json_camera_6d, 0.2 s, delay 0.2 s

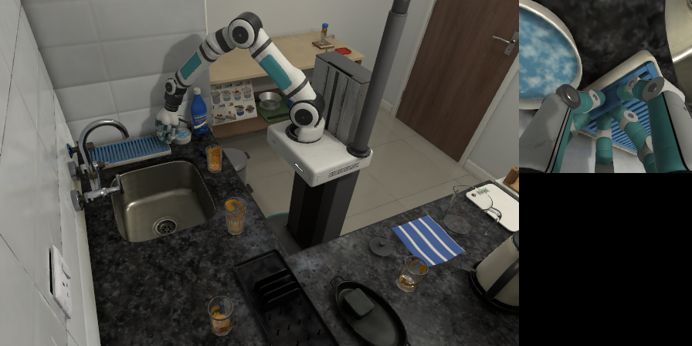R -430 -156 1554, -34 79 50, -84 -2 -55, 6, tips 0 -15 146, 28 -4 146, 7 6 147, -7 6 147, -26 -5 146. Base. Camera 1804, 5 -75 -66
{"arm": {"position": [-0.430, -0.156, 1.554], "rotation": [0.426, 0.608, -0.670, -0.837, -0.015, -0.547], "gripper": 0.006, "thumb": [0.000, -0.015, 0.146], "index": [0.028, -0.004, 0.146], "middle": [0.007, 0.006, 0.147], "ring": [-0.007, 0.006, 0.147], "little": [-0.026, -0.005, 0.146]}, "base": [0.000, 0.000, 0.000]}

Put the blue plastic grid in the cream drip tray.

{"arm": {"position": [-0.433, -0.156, 1.553], "rotation": [0.426, 0.608, -0.670, -0.837, -0.017, -0.547], "gripper": 0.030, "thumb": [0.000, -0.030, 0.146], "index": [0.040, -0.013, 0.146], "middle": [0.015, 0.019, 0.146], "ring": [-0.015, 0.020, 0.146], "little": [-0.037, -0.012, 0.145]}, "base": [0.000, 0.000, 0.000]}
